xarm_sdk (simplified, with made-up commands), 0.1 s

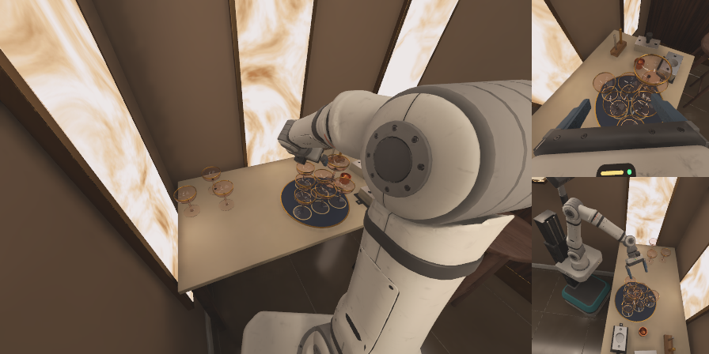R 597 12 271, 59 -39 -71, -54 -84 1, 110. Base. Head 3 40. Camera 9 154 662, 77 3 -64, 4 -100 0
arm.set_servo_cartesian([597.5, 11.6, 271.4, 178.9, -45.1, -32.0])
arm.set_gripper_position(846)
base.move(0.0, 0.0, 0.0)
head.move(2.5, 39.8)

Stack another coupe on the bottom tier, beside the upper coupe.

arm.set_servo_cartesian([589.8, 64.7, 255.3, 179.5, -44.9, -27.4])
